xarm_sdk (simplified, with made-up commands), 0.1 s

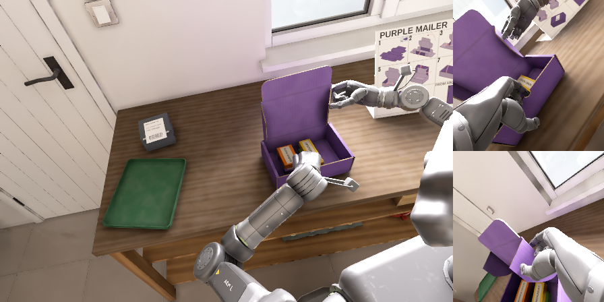R 587 -179 185, 7 98 -17, 100 -7 0, 21, tips 14 24 124, 15 75 125, 6 44 75, -10 40 66, -21 39 60. L 443 -41 52, 16 -11 -98, -81 56 -20, 33, tips 15 -13 124, 15 -80 125, 6 -43 73, -10 -40 66, -21 -39 60. Base. Camera 37 274 770, 65 -12 -75, -33 -93 -14
right.set_servo_cartesian([587.0, -178.7, 185.1, -178.8, -80.4, 84.8])
right.set_gripper_position(183)
right.move_thumb(14.0, 23.8, 124.4)
right.move_index(15.3, 75.0, 125.4)
right.move_middle(5.8, 43.8, 74.6)
right.move_ring(-9.7, 40.3, 66.1)
right.move_little(-21.4, 38.6, 59.6)
left.set_servo_cartesian([442.8, -40.5, 51.6, -168.7, 0.2, -124.5])
left.set_gripper_position(294)
left.move_thumb(14.6, -13.3, 124.5)
left.move_index(15.2, -79.8, 125.4)
left.move_middle(5.7, -43.0, 73.5)
left.move_ring(-9.7, -40.4, 66.1)
left.move_little(-21.2, -38.9, 59.5)
base.move(0.0, 0.0, 0.0)

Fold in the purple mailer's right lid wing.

right.set_servo_cartesian([588.6, -177.4, 184.5, -180.3, -81.6, 88.8])
right.set_gripper_position(129)
right.move_thumb(15.0, 30.8, 123.4)
right.move_index(15.3, 67.0, 124.4)
right.move_middle(5.8, 43.7, 73.6)
right.move_ring(-9.7, 40.3, 65.1)
right.move_little(-21.4, 39.6, 58.6)
left.set_servo_cartesian([441.4, -40.6, 40.1, -169.9, -0.1, -124.7])
left.set_gripper_position(298)
left.move_thumb(14.7, -13.4, 124.5)
left.move_index(15.0, -79.4, 125.4)
left.move_middle(5.2, -44.1, 80.1)
left.move_ring(-9.7, -40.3, 66.5)
left.move_little(-20.6, -38.8, 59.2)
